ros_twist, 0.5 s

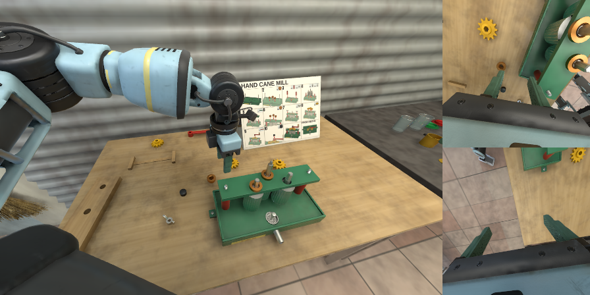R 490 -348 308, -1 -1 -100, 86 51 -1, 110. L 505 108 148, 0 0 -100, -82 -57 0, 50. Base. Head 17 41. Camera 209 25 475, 72 22 -66, 29 -96 0

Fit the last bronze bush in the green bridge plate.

right_twist: {linear: {x: 0.000, y: 0.000, z: 0.000}, angular: {x: 0.00, y: 0.00, z: 0.00}}
right_gripper: {position: 0.110}
left_twist: {linear: {x: 0.043, y: 0.096, z: -0.190}, angular: {x: 0.00, y: 0.00, z: 0.00}}
left_gripper: {position: 0.050}
cmd_vel: {linear: {x: 0.000, y: 0.000}, angular: {z: 0.000}}
head: {pan: 0.00, tilt: 0.00}
